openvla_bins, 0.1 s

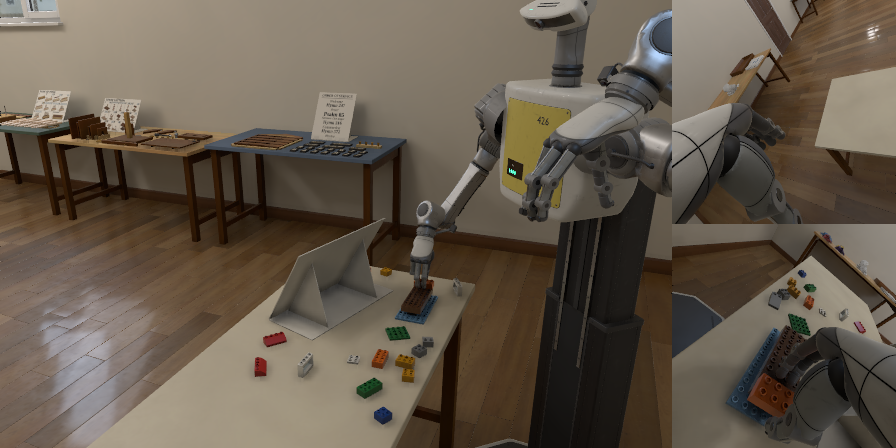R 299 192 1925, 2 94 35, -40 33 -85, 49, tips 13 18 134, 26 83 136, 7 83 136, -11 44 70. L 322 -30 787, 2 94 35, 95 -12 29, 104, tips 9 10 133, 25 -112 135, 6 -113 135, -11 -113 131. Base. Camera 917, -2 -94 -34

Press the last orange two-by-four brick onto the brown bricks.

128 128 128 128 128 128 117 128 128 128 128 128 128 128 128 128 128 128 128 128 128 128 128 128 128 255 128 128 128 128 128 128 128 128 128 128 128 128 128 128 128
